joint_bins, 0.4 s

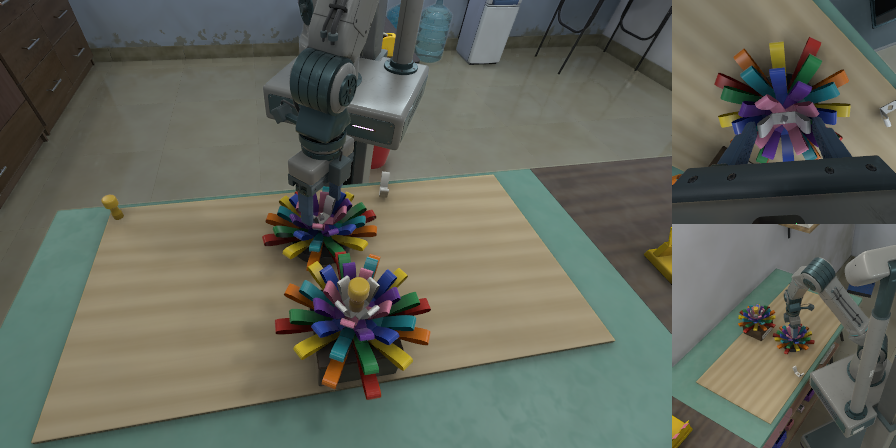R joints -50 34 -36 122 34 35 95, 454 148 108, 0 0 -100, -97 26 0, 69. Torso joints 592. Base. Camera 866 318 545, -64 -22 -74, -36 93 4

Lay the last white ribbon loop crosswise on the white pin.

120 118 123 131 118 133 129 159 128 128 128 128
